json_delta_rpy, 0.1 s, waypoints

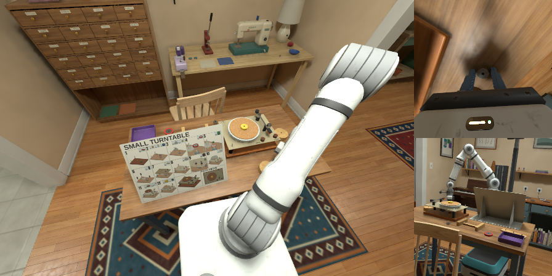R 333 -332 816, 0 0 -100, -77 -64 0, 36. Base. Head -11 51. Camera -2 136 1546, 61 -11 -78, -18 -98 0

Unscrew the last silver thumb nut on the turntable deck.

{"arm": {"position": {"x": 12.7, "y": 0.3, "z": 67.4}, "rotation": {"roll": 0.0, "pitch": 0.0, "yaw": -9.7}}, "base": {"forward": 0.4, "left": -0.1, "turn_left": 0.0}, "head": {"pan": 0.2, "tilt": 0.0}}
